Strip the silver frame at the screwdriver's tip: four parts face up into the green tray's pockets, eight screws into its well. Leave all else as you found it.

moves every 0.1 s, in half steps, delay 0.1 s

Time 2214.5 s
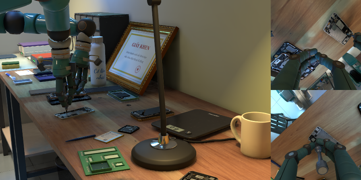C514 R438585546500600500497500600003t500491645i512509646m488513645e444491480 L443582586480595477467471410000t500506645i512496646m488497646e382523619

R500504498500476500500
hold
hold
hold
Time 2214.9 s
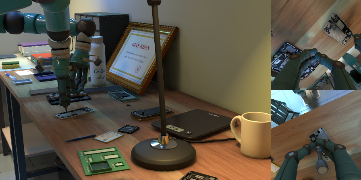C514 R438585546500600500486500599003t500491645i512509646m488513645e444492480 L442583586480595477467471410000t500506645i512496646m488497646e382523619

hold
hold
hold
hold
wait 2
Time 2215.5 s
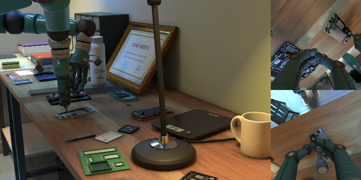C514 R438585546500600500486500599003t500491645i512509646m488513645e444492480 L442583586480595477467471410000t500506645i512496646m488497646e382523619

hold
hold
hold
R502504500500468500500
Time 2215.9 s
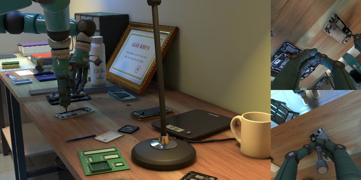C514 R438585546500600500486500599003t500491645i512509646m488513645e444492480 L442583586480595477467471410000t500506645i512496646m488497646e382523619

R504504497498434500500e502508500
R504504497498410500500
R504504497498396500500e503510495
R504504497500390500500
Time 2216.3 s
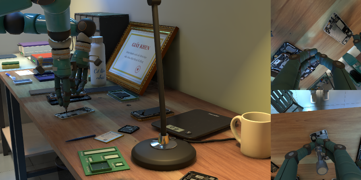C514 R438585546500600500440500580003t500491645i512509646m488513645e444494479 L442583586480595477467471410000t500506645i512496646m488497646e382523619

R504504499500390500500e503510495
R504504499498390500500
R504504501498388500500e502510502
R502504502498388500500
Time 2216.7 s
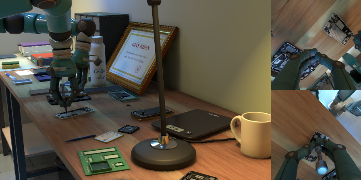C514 R439585545500600500401500511003t500491645i512509646m488513645e445496478 L442583586480595477467471410000t500506645i512496646m488497646e382523619

R502504502500388500500
R502504502500388500500e502512502
R502502502500388500500
R501502504500390498500e501506504
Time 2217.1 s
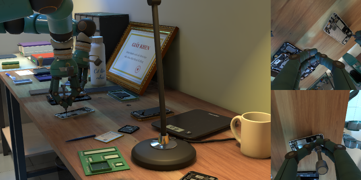C514 R440585546499600500418500443003t500491645i512509646m488513645e446498477 L443583586480595477467471410000t500506645i512496646m488497646e382523619

R501502504500398498500
R500502502498434500500
R500502500498474500500
hold
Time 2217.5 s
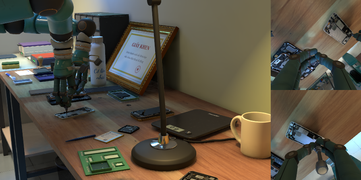C514 R440585547500600499474499403003t500491645i512509646m488513645e446499477 L442583586480595477467471410000t500506645i512496646m488497646e382523619

hold
hold
hold
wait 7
R500498500
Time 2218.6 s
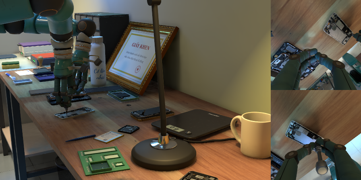C514 R440585547500600499475499403003t500491645i512509646m488513645e446499477 L442583586480595477467471410000t500506645i512496646m488497646e382523619

R500494500
Rt500518490i500493497m500479490
Rt500514493i500496499m500482492
R500498502
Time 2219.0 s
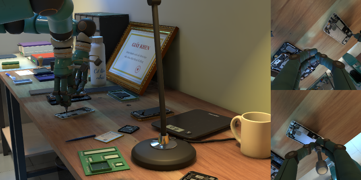C514 R440584546500600499474499403004t500490645i512509646m488513646e446499477 L443583586480595477467471410000t500506645i512496646m488497646e382523619

R502498502
R502500502i500495498
R502504502
R500506500
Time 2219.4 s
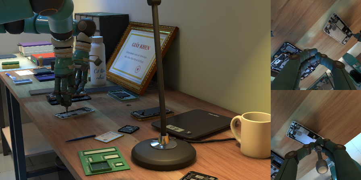C514 R440585547500600499474499403004t500490645i512509646m488513646e446499478 L443583586480595477467471410000t500506645i512496646m488497646e382523619

R500504500
R500504500
R500506500
Rt500517492i500494497m500481491
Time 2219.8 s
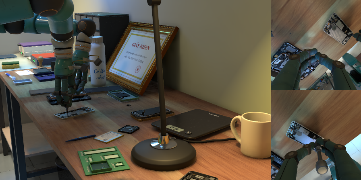C514 R440585547500600499474500403004t500490645i512509646m488513645e446499478 L442583586480595477467471410000t500506645i512496646m488497646e382523619

Rt500519490i500492496m500479490
Rt500521489i500490496m500478489
hold
hold
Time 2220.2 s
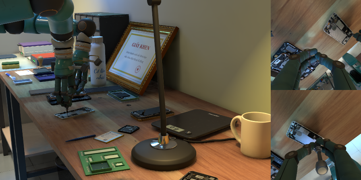C514 R440585547500600500474500403003t500491645i512509646m488513645e446500478 L442583586480595477467471410000t500506645i512496646m488497646e382523619

hold
hold
hold
hold
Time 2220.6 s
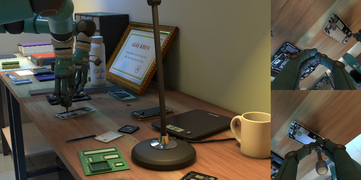C514 R440585547500600500474500403003t500491645i512509646m488513645e446500478 L442583586480595477467471410000t500506645i512496646m488497646e382523619

hold
hold
hold
hold
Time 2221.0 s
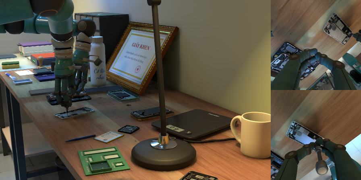C514 R440585547500600500474500403003t500491645i512509646m488513645e446500478 L442583586480595477467471410000t500506645i512496646m488497646e382523619

hold
R500500498
R500494498
hold
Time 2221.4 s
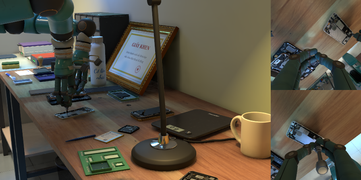C514 R440585547500600499474499403003t500490645i512509646m488513645e446499477 L443583586480595477467471410000t500506645i512496646m488497646e382523619

Rt500516492i500495498m500482491
Rt500514493i500496498m500482492
R500502500
R500504500
R500506500
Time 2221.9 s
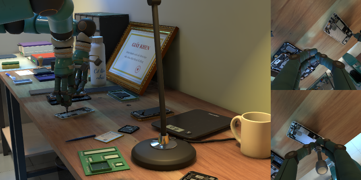C514 R440584547500600499474499403004t500490645i512509646m488513645e446499477 L443583586480595477467471410000t500506645i512496646m488497646e382523619

hold
R500504500
hold
Rt500516492i500494498
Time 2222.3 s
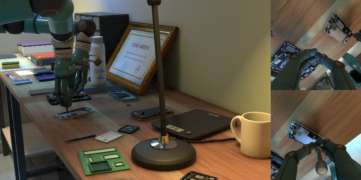C514 R440585547500600499474500403004t500490645i512509646m488513645e446500478 L442583586480595477467471410000t500506645i512496646m488497646e382523619

R500504500t500518491i500493498m500480491
Rt500520490i500491497m500478490
Rt500521489i500490496m500478489
hold
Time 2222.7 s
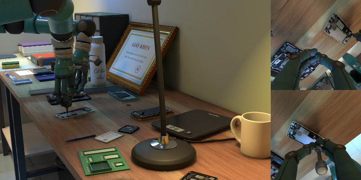C514 R440585547500600499474499403003t500491645i512509646m488513645e446500478 L442583586480595477467471410000t500506645i512496646m488497646e382523619

hold
hold
hold
hold
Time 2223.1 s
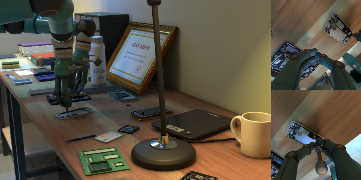C514 R440585547500600499474499403003t500491645i512509646m488513645e446500478 L442583586480595477467471410000t500506645i512496646m488497646e382523619

hold
hold
hold
hold
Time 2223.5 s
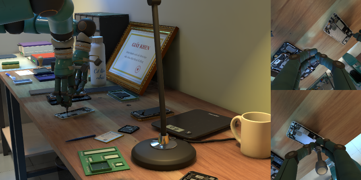C514 R440585547500600499474499403003t500491645i512509646m488513645e446500478 L442583586480595477467471410000t500506645i512496646m488497646e382523619

R500502500
hold
R500500500
R500498500
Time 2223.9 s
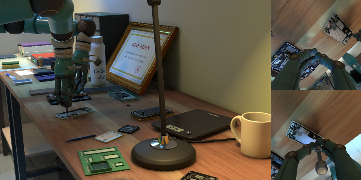C514 R440585547500600499474499403003t500491645i512509646m488513645e446500478 L442583586480595477467471410000t500506645i512496646m488497646e382523619

R500494500t500518490i500492497m500479490
R500492500t500514493i500496498m500483492e498486498
R500488500e498490500
R500488500500506500500e499494496
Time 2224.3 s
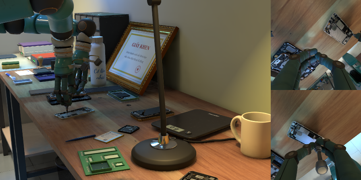C514 R440583547500600499474499403004t500490645i512509646m488513645e446498477 L442583586480595477467471410000t500506645i512496646m488497646e382523619

R500492498502542500500i500495498e499492494
R499498496500580500500e498490500
R500500498500600500500
R500500498500604500500t500517491i500493497m500481491e498490502
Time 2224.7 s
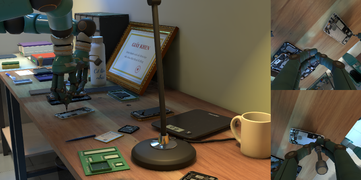C514 R440582546500600499432500427004t500490645i512509646m488513645e445497477 L443583586480595477467471410000t500506645i512496646m488497646e382523619

R500500498502604500500t500519490i500491496m500479490
R499500496502602500500t500521489i500490496m500478489e498490500
R497500496500602500500
R498498498500602500500e495486505
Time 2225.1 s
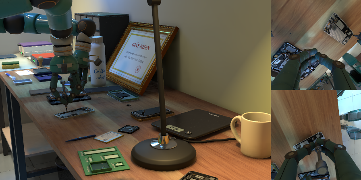C514 R440582546500600500400500494003t500491645i512509646m488513645e445494477 L443582586480595477467471410000t500506645i512496646m488497646e382523619

R498502498500604502500
R498500500502604500500e496488503
R498498500502602500500
R496498501500602500500e495488509
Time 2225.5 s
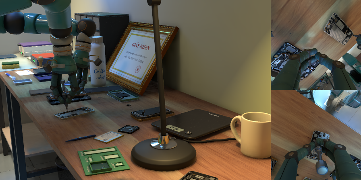C514 R439582546500600500423500564003t500491645i512509646m488513645e444492478 L443583586480595477467471410000t500506645i512496646m488497646e382523619

R496500501500604500500
R496500503500604500500e495488509
R496500503502604502500
R498500502502596500500e493484509
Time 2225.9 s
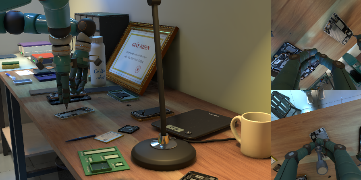C514 R438582546500600500489500599003t500491645i512509646m488513645e443490479 L443583586480595477467471410000t500506645i512496646m488497646e382523619

R498500500500560500500
R498498500500522500500
R502498500500504500500t500518490i500492497m500479490
R502500500t500514493i500496498m500482492
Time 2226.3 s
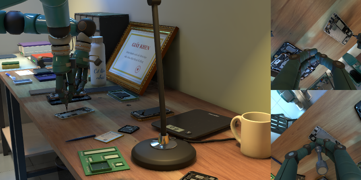C514 R438582546500600500516500599003t500491645i512509646m488513645e442488480 L443583586480595477467471410000t500506645i512496646m488497646e382523619

hold
Ri500495498
hold
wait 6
R500500502500544500500
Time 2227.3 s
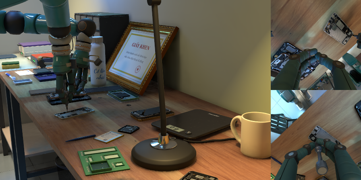C514 R438582546500600500516500599004t500490645i512509646m488513645e442488480 L443583586480595477467471410000t500506645i512496646m488497646e382523619

R499500504500588500500e496490511
R499500504502606500500t500516493i500494498
R501500504502606500500t500518491i500492497m500480491e492482511
R500502502500606502500t500520489i500490496m500478489
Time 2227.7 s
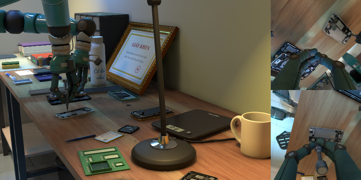C514 R438583547500600500576500565004t500490645i512509646m488513645e441486483 L442583586480595477467471410000t500506645i512496646m488497646e382523619

R503498504502606500500t500521489e490480512
R502498502502608500500
R503498504500606500500e488480516
R502500502500606500500
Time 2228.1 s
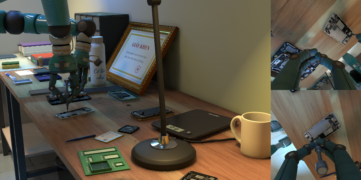C514 R439582547500600500600500492003t500491645i512509646m488513645e439482485 L443583586480595477467471410000t500506645i512496646m488497646e382523619

R502500502502608500500
R502500500502608500500e486480516
R504498501502598500500
R502504500500562500500
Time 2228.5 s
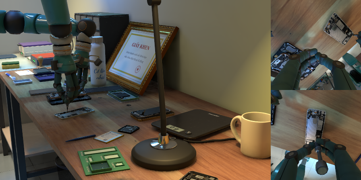C514 R439582547500600500566500425003t500491645i512509646m488513645e437478488 L443583586480595477467471410000t500506645i512496646m488497646e382523619

R498510498500524500500
R497510496t500518490i500492497m500479490
R498508498t500514493i500495498m500482492
R500506500
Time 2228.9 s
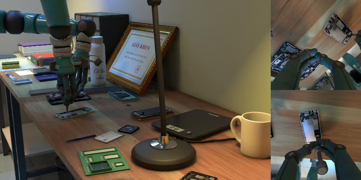C514 R439584547500600500558500418003t500490645i512509646m488513645e437478489 L443583586480595477467471410000t500506645i512496646m488497646e382523619

R500506500
R500504500
R500504500
hold
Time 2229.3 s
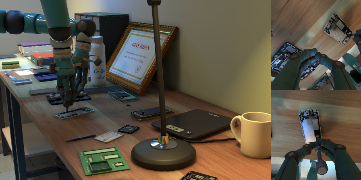C514 R439585547500600500558500418004t500490645i512509646m488513645e437479489 L443583586480595477467471410000t500506645i512496646m488497646e382523619

hold
Rt500517491i500493497m500481491
Rt500519490i500492496m500479490
Rt500521489i500490496m500478490
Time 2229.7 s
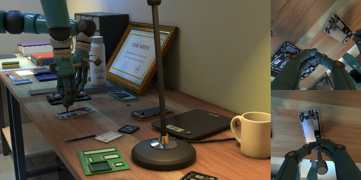C514 R439585547500600500558500418003t500491645i512509646m488513645e437479489 L443583586480595477467471410000t500506645i512496646m488497646e382523619

Rm500478489
hold
hold
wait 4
R500496500
